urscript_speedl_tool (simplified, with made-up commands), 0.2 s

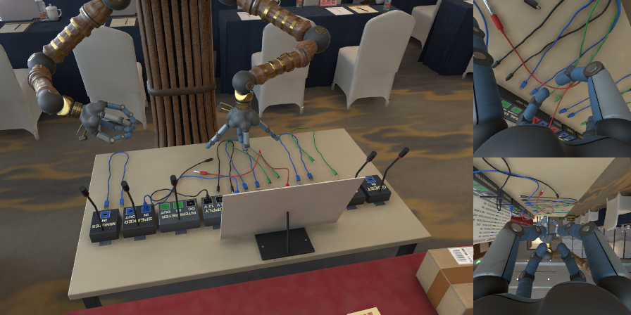R -411 740 1184, 86 48 16, 20 -62 76, 38, tips 0 -28 179, 28 0 179, 0 29 179, -28 0 179. L 26 851 1228, 0 100 0, -20 0 98, 24, tips 0 22 163, 145 0 159, 0 -22 163, -146 0 157. Base. Camera 965, 0 60 80, 100 0 0

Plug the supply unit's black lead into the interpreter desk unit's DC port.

right: speedl(in_tool([0.045, -0.044, -0.112, 0.00, 0.00, 0.00]), a=5)
right: rq_move(206)
right: set_thumb([0.000, 0.000, 0.000])
right: set_index([0.000, 0.000, 0.000])
right: set_middle([0.000, 0.000, 0.000])
right: set_ring([0.000, 0.000, 0.000])
left: speedl(in_tool([0.190, 0.113, -0.033, 0.00, 0.00, -0.49]), a=5)
left: rq_move(223)
left: set_thumb([0.000, 0.000, 0.000])
left: set_index([0.000, 0.000, 0.000])
left: set_middle([0.000, 0.000, 0.000])
left: set_ring([0.000, 0.000, 0.000])
set_base([0.000, 0.000, 0.00])
